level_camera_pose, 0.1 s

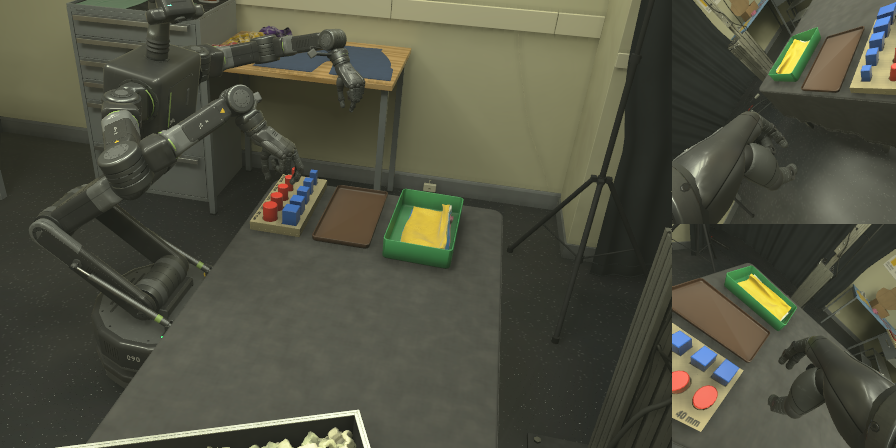R -111 730 1456, 0 100 1, 98 0 -18, 50, tips 15 15 124, 24 79 125, 6 79 125, -10 40 66, -22 39 60. L 67 749 2030, 0 100 0, -64 0 77, 16, tips 15 -25 124, 16 -68 126, 6 -44 74, -10 -40 66, -21 -39 60. Base. Camera 932, 2 51 86, 100 -4 0
R472683614500600501598500482050t500500500i500500500m500500500r500500500l500500500 L517687758500600500436500577016t500500500i500500500m500500500r500500500l500500500 B500500500

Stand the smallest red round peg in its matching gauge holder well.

done
